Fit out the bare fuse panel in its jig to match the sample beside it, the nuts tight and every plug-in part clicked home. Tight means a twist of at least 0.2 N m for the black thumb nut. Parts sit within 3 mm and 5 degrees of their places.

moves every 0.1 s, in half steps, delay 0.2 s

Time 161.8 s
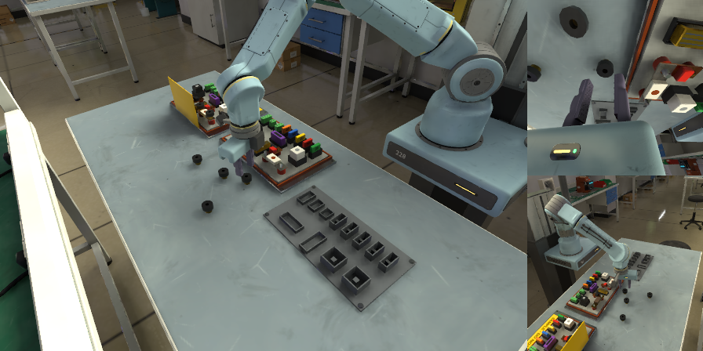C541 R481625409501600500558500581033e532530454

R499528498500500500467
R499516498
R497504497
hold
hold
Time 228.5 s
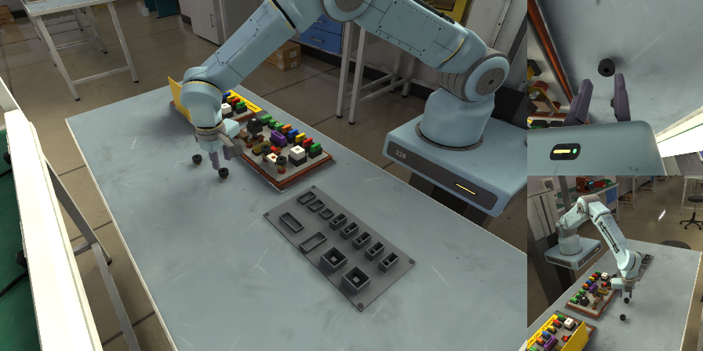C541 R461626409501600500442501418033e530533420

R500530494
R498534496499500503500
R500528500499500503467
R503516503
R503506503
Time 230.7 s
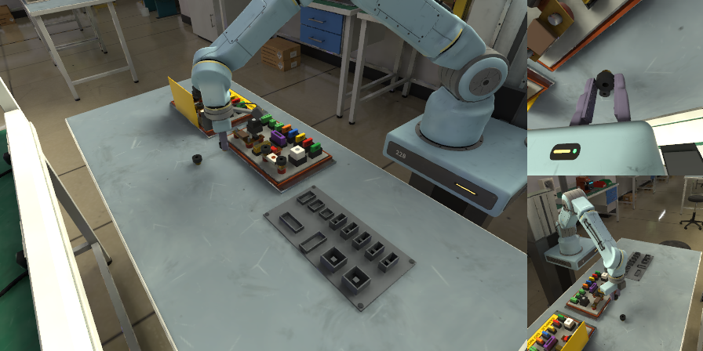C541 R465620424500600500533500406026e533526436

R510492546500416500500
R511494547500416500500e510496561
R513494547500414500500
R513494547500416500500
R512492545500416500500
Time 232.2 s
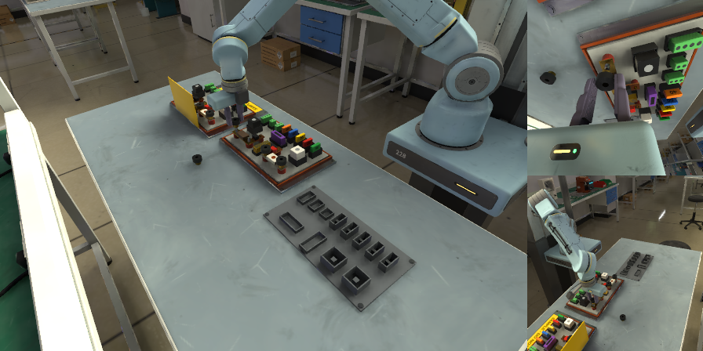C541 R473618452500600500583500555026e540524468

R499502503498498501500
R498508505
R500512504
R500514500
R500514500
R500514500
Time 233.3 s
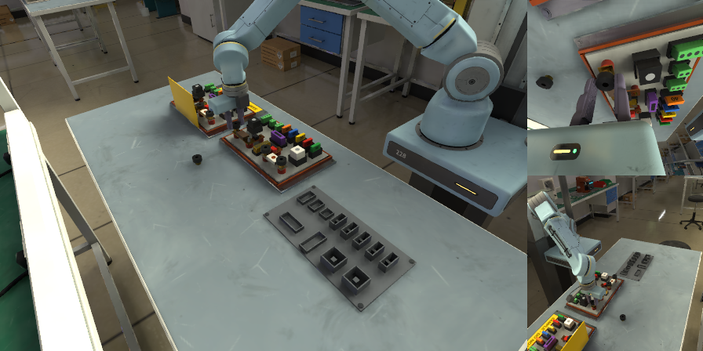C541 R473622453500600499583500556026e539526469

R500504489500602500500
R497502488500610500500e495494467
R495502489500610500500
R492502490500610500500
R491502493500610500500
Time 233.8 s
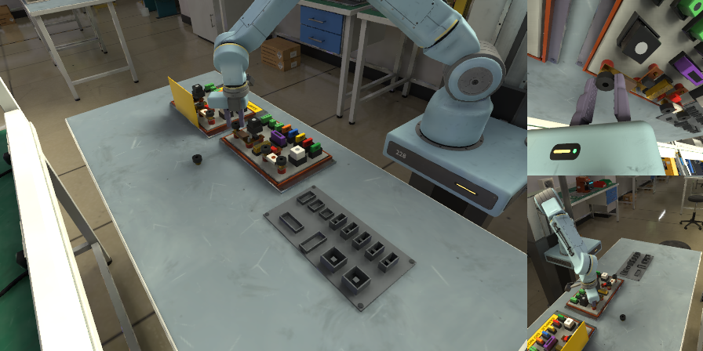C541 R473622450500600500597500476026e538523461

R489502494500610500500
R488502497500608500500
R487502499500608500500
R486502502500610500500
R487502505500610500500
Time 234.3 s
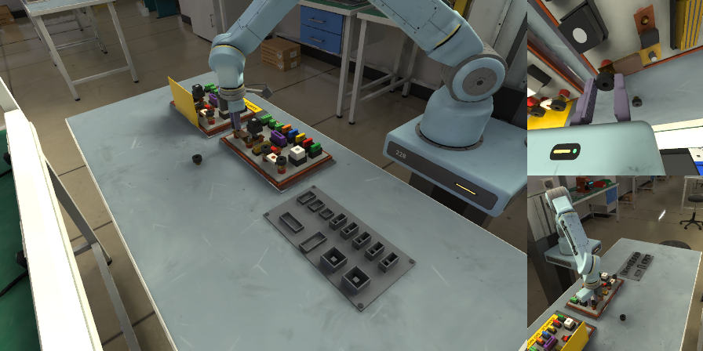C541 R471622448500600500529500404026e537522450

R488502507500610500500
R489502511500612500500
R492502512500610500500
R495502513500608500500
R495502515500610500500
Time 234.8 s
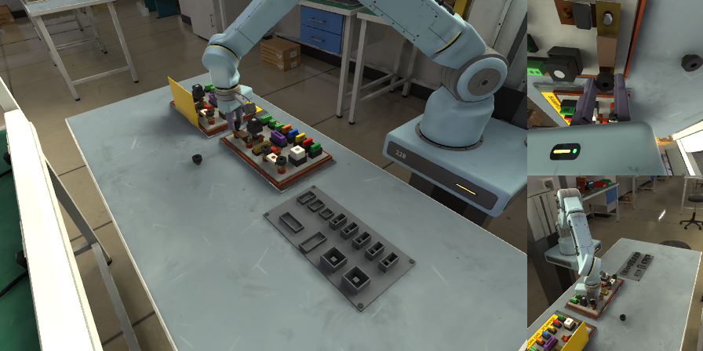C541 R468622449500600500432500427026e534524439

R500502515500610500500e494510476
R502502514500610500500
R504502516500610500500
R508502514500610500500
R509502511500610500500
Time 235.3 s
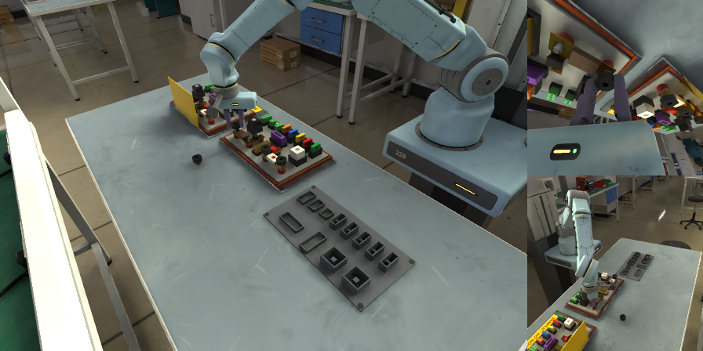C541 R467622452500600499402501522026e533527431

R511502511500608500500
R512502508500598500500
R511502506499582498515
R507502506499548498500
R500500506502512499500
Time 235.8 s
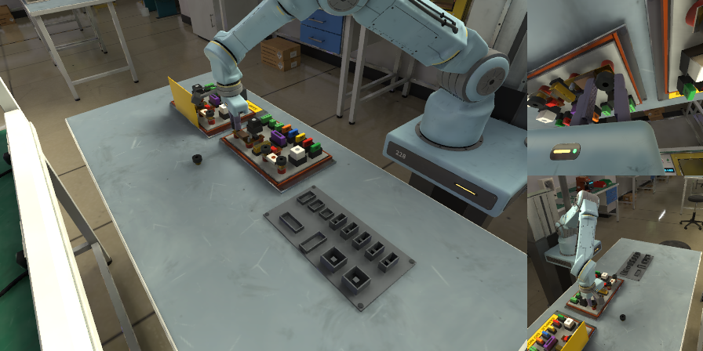C541 R469622454500600499466501594026e532530421

R494498507500470500500
R489500505500436500500
R486500502500410500500
R485500491500396500500
R486500488500392500500
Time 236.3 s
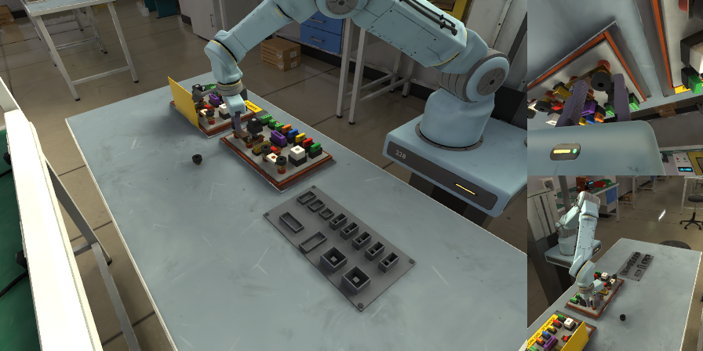C541 R468622456500600499463501593041e531531422

R489500483500392500500
R492500482498390501500
R497498482498392501500
R502500484500392500500
R505500481500390500500
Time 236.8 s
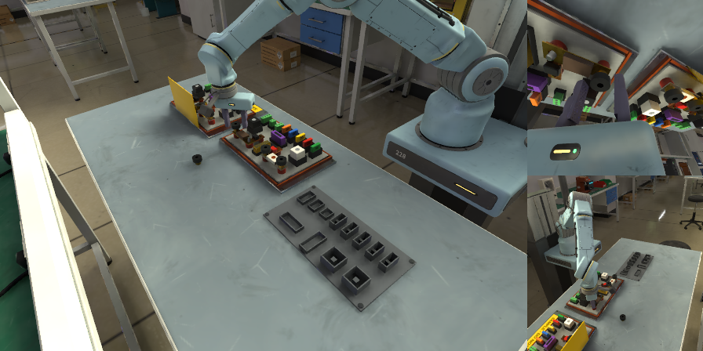C541 R465622452500600499401501516041e532528431

R508500484500390500500e508486536
R512500486500392500500
R515500489500390500500
R516500491500390500500
R517500495500390500500
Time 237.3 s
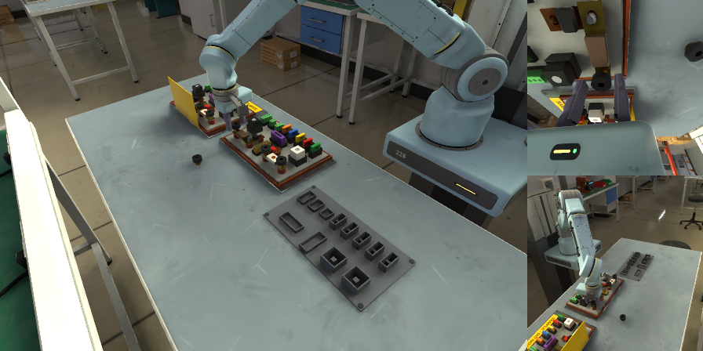C541 R467622448501600499437500422041e534525440

R517500499500390500500
R519500503500390500500
R518500506498392501500
R515500509498392501500
R513500514500392500500
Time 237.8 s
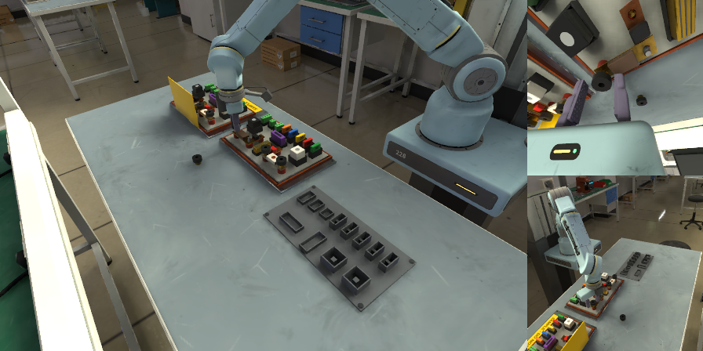C541 R471622447501600500537500407041e536522450

R509500516500392500500
R507500517500392500500
R503500518500392500500e508512549
R499500518498394501500
R494502518498398501500
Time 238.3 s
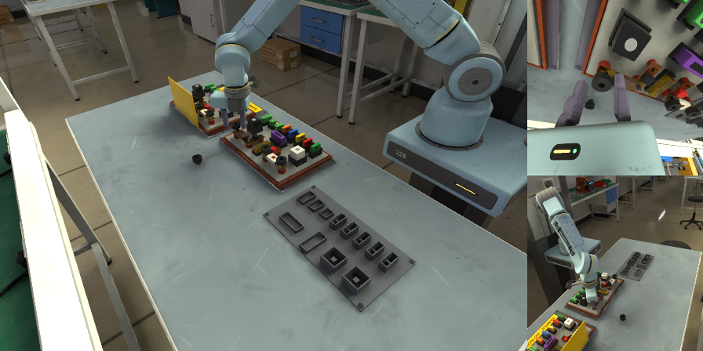C541 R474622450501600500599499484041e539522461

R493500514500400500500
R491500510500406500500
R488500507500414500460
R488500503500442500500
R493502494500478500500
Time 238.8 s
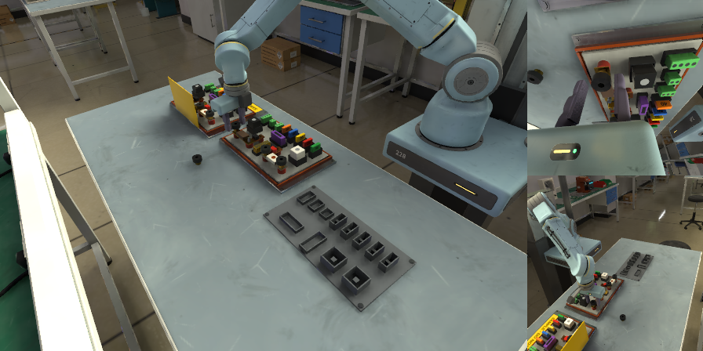C541 R473622454501600500569500573041e539527472

R497500493
hold
hold
hold
hold
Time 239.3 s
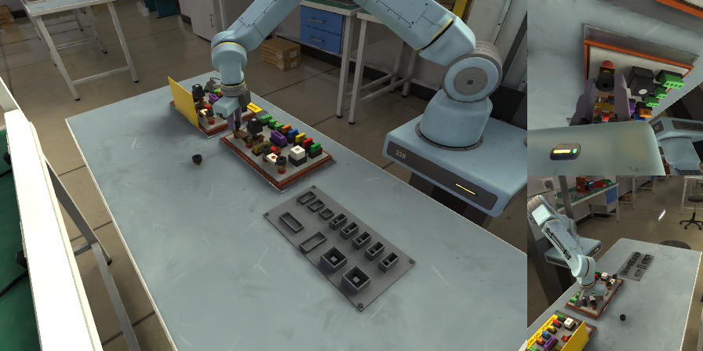C541 R471622454500600500547500588026e538529473

R504500498500534500500
R507500495500568500500
R506500493500586500500
R505500491500596500500
R504500490500604500500e500486474
R502500488500606500500
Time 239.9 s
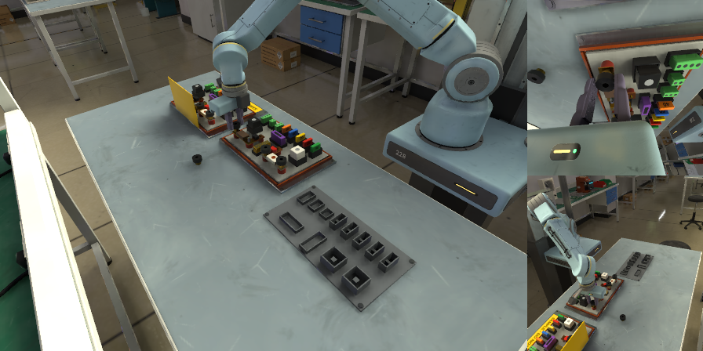C541 R472622453500600500580500560026e539527469

R499500487500606500500
R495500489500606500500
R494500490500608500500
R490500491500610500500
R488500492500612500500
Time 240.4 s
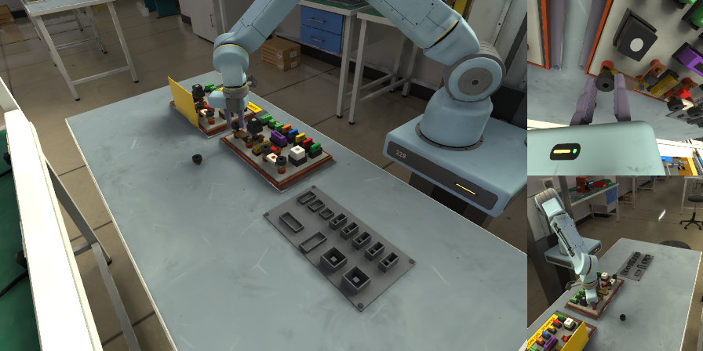C541 R473622450501600500594499465025e538523460

R487500495500612500500
R486500497500612500500
R486500502500610500500
R484500504500612500500
R486500508500612500500
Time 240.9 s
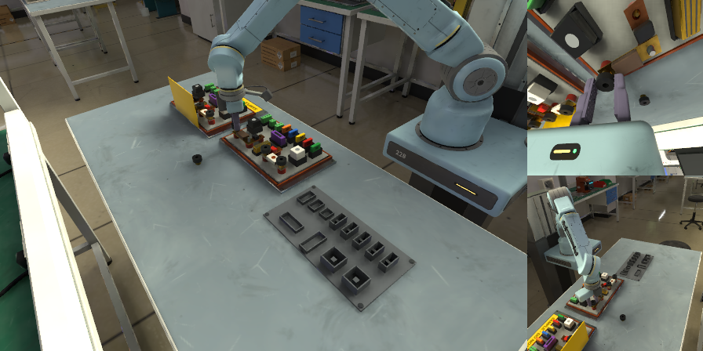C541 R471622448500600500515499401026e536522448

R487500510500612500500e491510473
R490500513500612500500
R493500514500612500500
R495500515500612500500
R498500516500612500500
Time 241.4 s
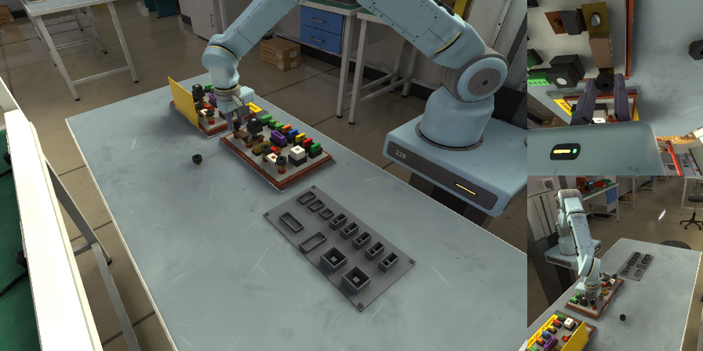C541 R467622449500600499420500440026e534525439

R501500517500612500500
R504500516499612498500
R506500515501612497500
R510500513501604497500
R511500511500592500515
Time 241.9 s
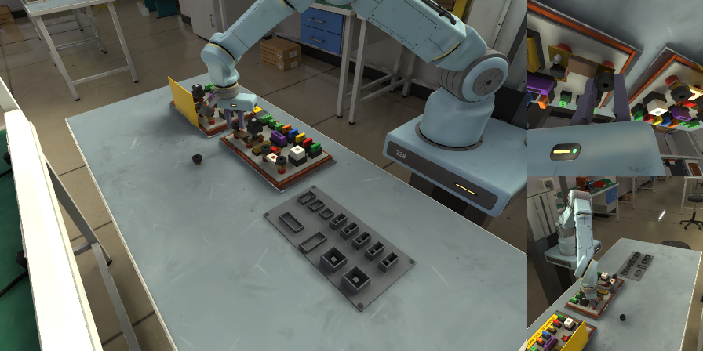C541 R467622452500600499409500542026e532527429

R508500510500564500500
R503500507501526497500
R495500504501484497500
R488502503500444500500
R487500499498416501500
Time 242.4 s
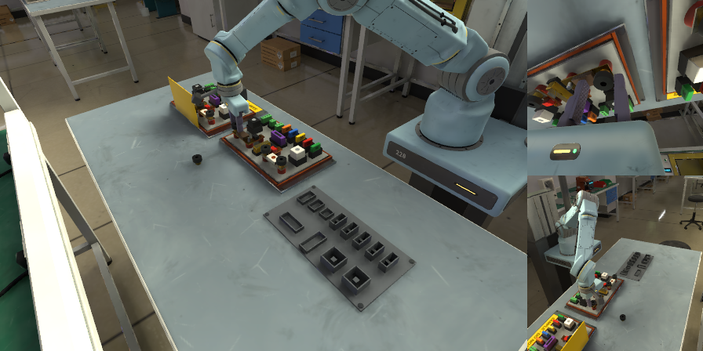C541 R468622455500600499457501590041e532530422

R487500490500398500500
R490500482500388500500
R494500481500386500500e505488537
R497500482500386500500
R501500482500386500500
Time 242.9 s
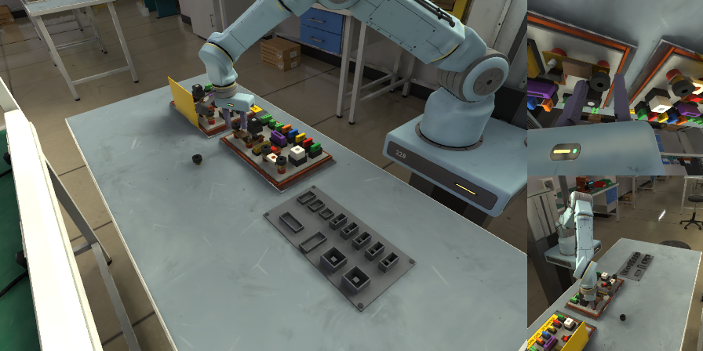C541 R465622453501600499405501532041e531529430

R507500480500384500500
R511498485500384500500
R514500487500386500500
R515500489498388501500
R518500492500388500500
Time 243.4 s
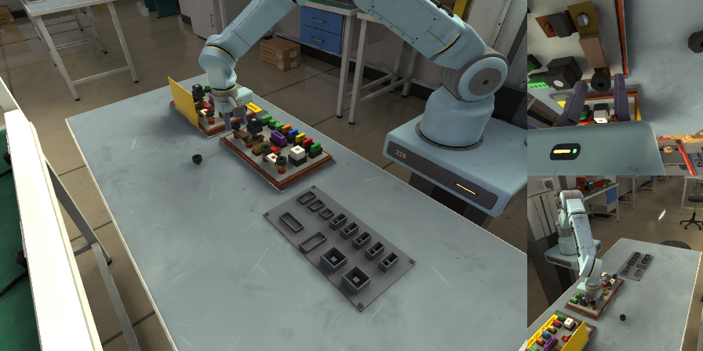C541 R466622448501600500429500429041e533525439

R519500499500386500500
R520500500500384500500
R518500507500386500500
R516500508500386500500e513498551
R514500513498386501500
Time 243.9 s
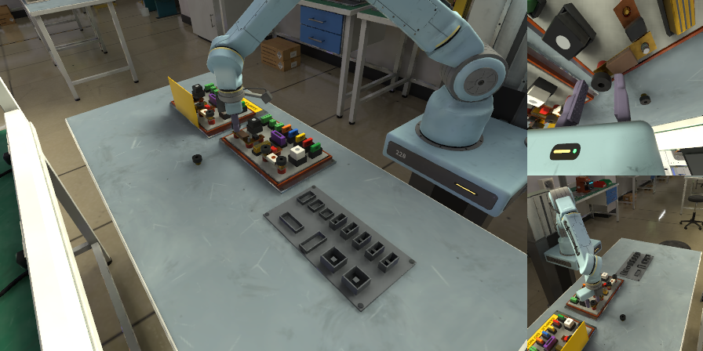C541 R471622447501600500530499405041e536522449

R511500517498388501500
R507500517500390500500
R503500516500392500500
R499500518500394500500
R496502517500398500500
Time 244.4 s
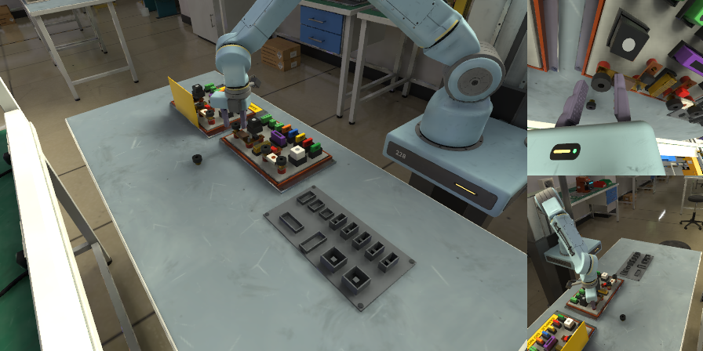C541 R475622450501600500598499482041e539523462

R493500514500406500500
R490500508498426501460
R489500500498462501500
R491500495500490500500
hold
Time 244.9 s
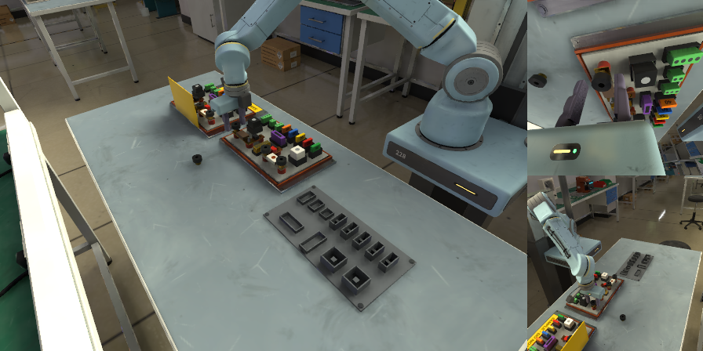C541 R473622454501600499576500566039e539527471

hold
R502500499
hold
hold
R503500497500534500500
R506500493500570500500
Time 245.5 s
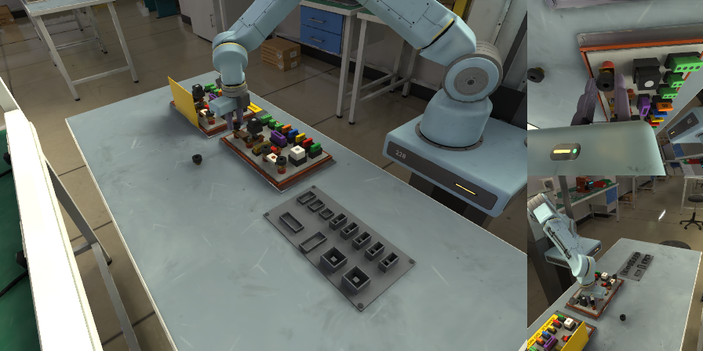C541 R472622453500600499572500569025e539527471

R504500490500590500500
R503500488500600500500
R501500487500604500500e497490471
R499500487499606498500e496492469
R495500489500608500500e493494462
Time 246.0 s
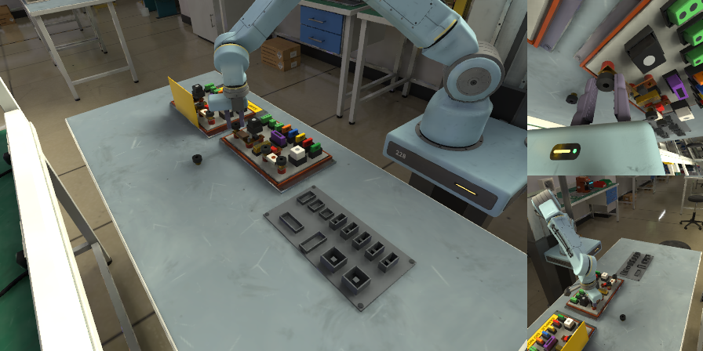C541 R473622451500600500600500502025e538524465

R493500488500610500500
R490500491500612500500
R488500492500612500500
R485500495500612500500
R485500500500610500500
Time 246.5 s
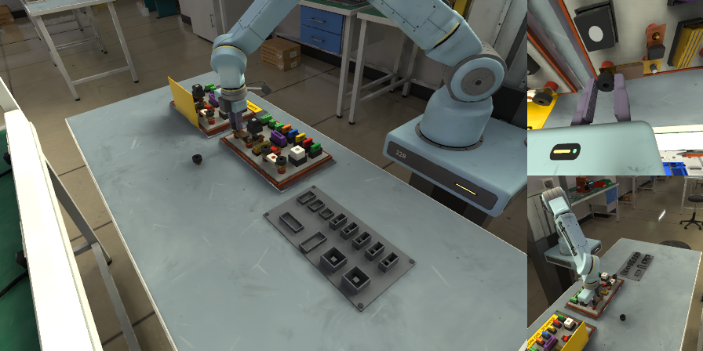C541 R472622449500600500551500414025e537522454

R486500502500612500500
R485500506500612500500
R486500508500612500500
R488500512500612500500
R491500515500610500500
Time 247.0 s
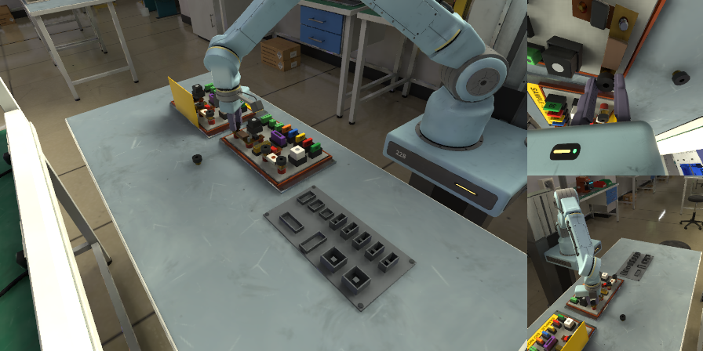C541 R469623448501600499449500414025e535524443

R494500516500610500500
R496500517502612499500
R499500518502614499500e495510472
R503500518502612499500
R507500517502612499500
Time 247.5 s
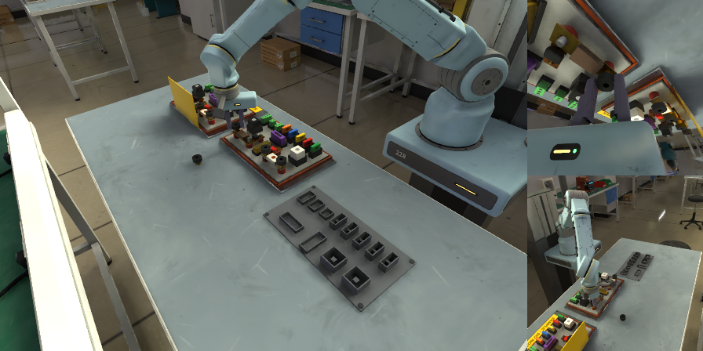C541 R467623451500600499400500504025e533526433

R509500516500612500500
R512500512499610498500
R513500510501602497500
R512500508501590497516
R509500507502556499500
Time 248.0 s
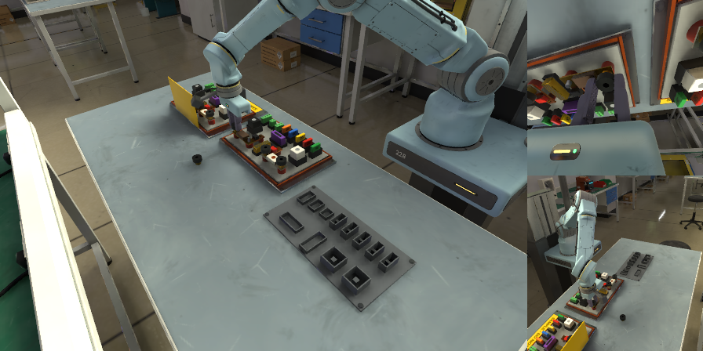C541 R468623454500600499454501589025e532529424

R504500509
R498500512500476500500
R492500512500440500500
R487500505502414499500
R486500493502398499500
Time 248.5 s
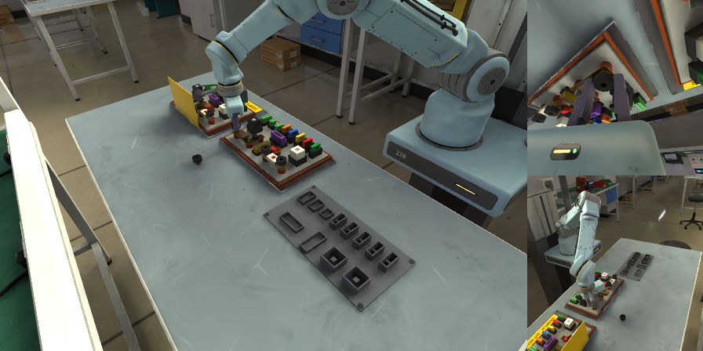C541 R469623455500600499473501596034e531531421

R488500488500392500500
R489500485500390500500
R490500482500390500500
R495500483500390500500
R502500484500392500500e505488537
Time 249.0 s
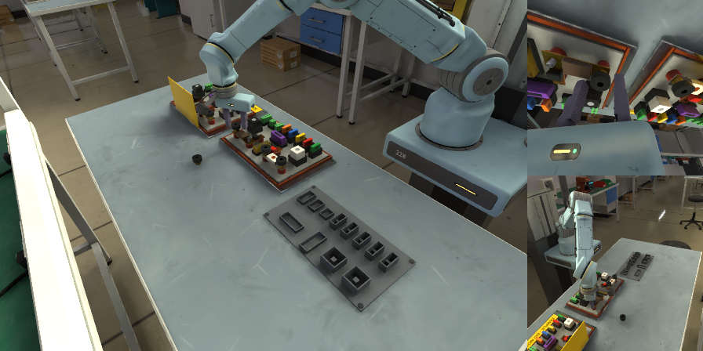C541 R465623453500600500405500530041e532529430

R505500481500390500500
R508500484500390500500
R511500485500392500500
R512500488500390500500
R516500491500390500500
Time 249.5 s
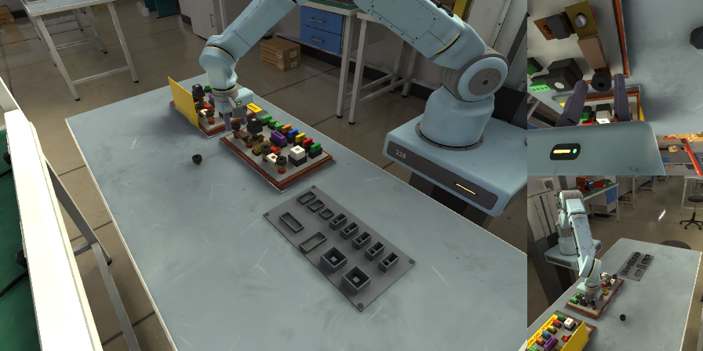C541 R466623448500600499426500433041e533526439

R517500495500392500500
R519500499500392500500
R519500503500392500500
R516500506500392500500
R515500509500390500500
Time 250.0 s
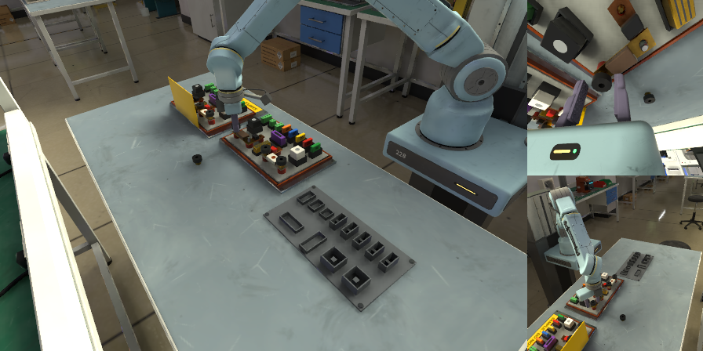C541 R471623447501600499522499402041e536523448

R514500512500390500500
R511500515498390501500e511504552
R507500517498390501500e509508553
R503500518500392500500e506510545
R501500517500394500500e504512542
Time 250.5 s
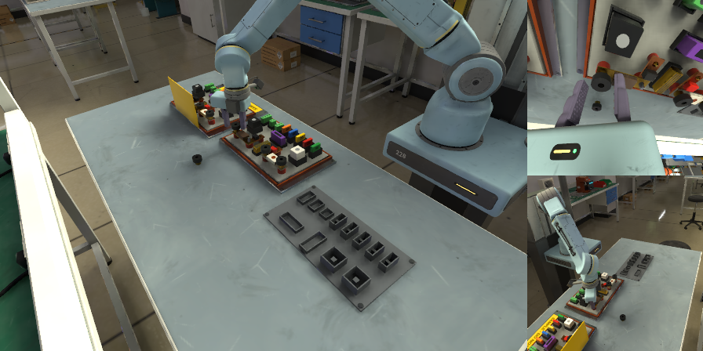C541 R474623450501600499596499470041e538522460

R496500517500398500500e504516540
R492500516500400500500
R490500513498404501500
R489500509498412501500
R490500502500436500460
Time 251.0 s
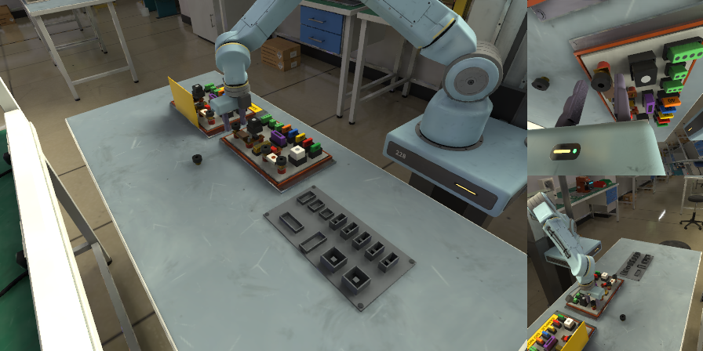C541 R474623454501600500577500564041e539526471

R491502495500472500500
R494500492
R498500496500500500500
hold
hold
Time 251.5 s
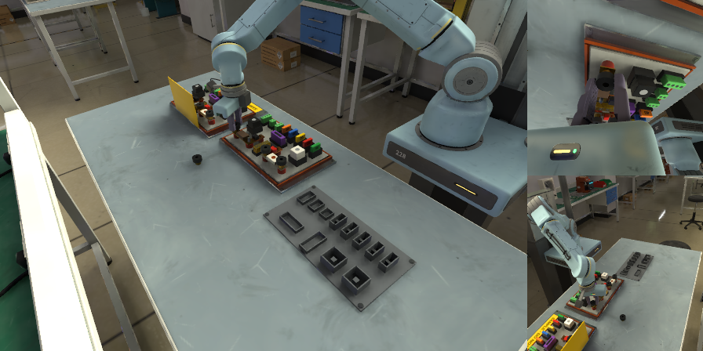C541 R471623454500600499547501588024e538529474

hold
hold
R504500498500534500500
R507500497500568500500
R507500495500588500500
R506500493500598500500
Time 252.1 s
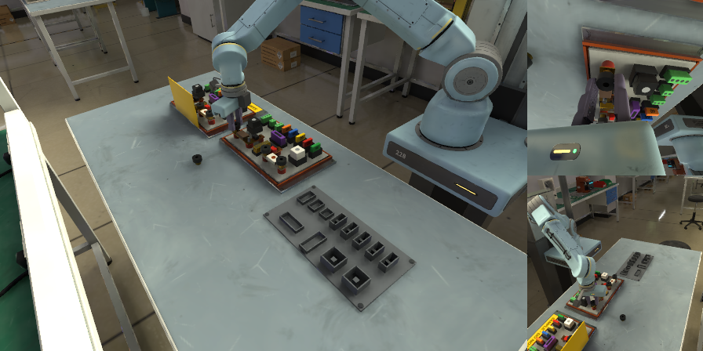C541 R472623453500600499562501578024e538529473

R505500491500606500500
R502500490500606500500
R500500489499608498500
R498500490499608498500e495492467
R496500491501606497500e495496467
